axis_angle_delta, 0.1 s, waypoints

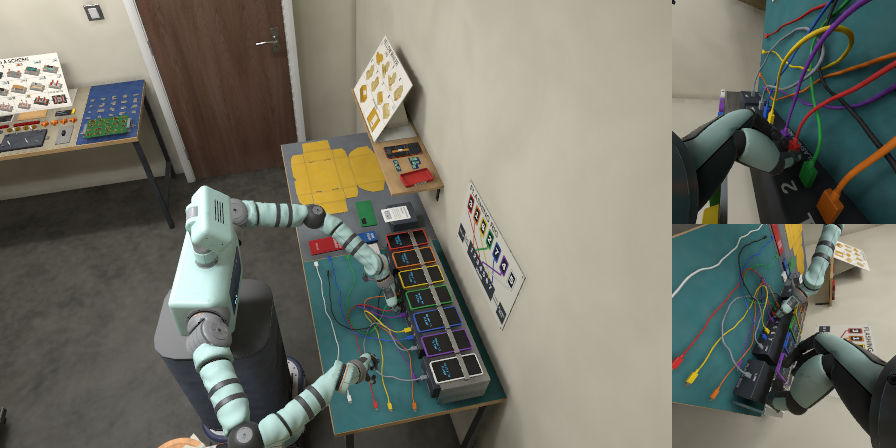R 529 -267 225, 56 -11 -82, 20 98 0, 11, tips 15 23 91, 14 56 92, 6 37 63. L 643 74 49, 52 8 -85, -8 100 5, 2, tips 18 -30 104, 13 -51 105, 5 -38 53. Base. Camera 446 -914 1635, -2 67 -75, 100 -1 -3

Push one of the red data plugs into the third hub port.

right position: 0.1 0.0 -0.1; rotation: 0.22 -0.47 -0.86 0.3; gripper: 1.0; thumb: 0.0 0.0 0.0; index: 0.1 -0.1 0.0; middle: 0.0 0.0 0.0
left position: 0.8 0.4 -0.2; rotation: 0.30 -0.23 0.93 0.6; gripper: 0.0; thumb: -0.5 -2.7 -1.3; index: 0.6 2.9 -1.5; middle: 0.0 0.0 0.0
base: 0.0 0.0 0.0
